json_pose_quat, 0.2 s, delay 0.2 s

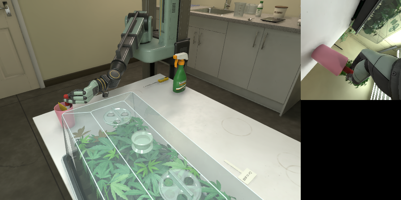R 714 388 131, 91 -42 1, 42 91 1, 3, tips 16 35 123, 16 60 125, 7 45 63, -10 43 55. Camera 886 1164 566, -53 -66 -53, -78 63 0
{"arm": {"position": [0.714, 0.388, 0.131], "rotation": [0.694, 0.154, 0.687, -0.151], "gripper": 0.003, "thumb": [0.016, 0.035, 0.123], "index": [0.016, 0.060, 0.125], "middle": [0.007, 0.045, 0.063], "ring": [-0.010, 0.043, 0.055]}}

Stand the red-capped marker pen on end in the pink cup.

{"arm": {"position": [0.714, 0.388, 0.123], "rotation": [0.692, 0.154, 0.689, -0.151], "gripper": 0.000, "thumb": [0.017, 0.047, 0.119], "index": [0.018, 0.047, 0.120], "ring": [-0.010, 0.044, 0.055]}}
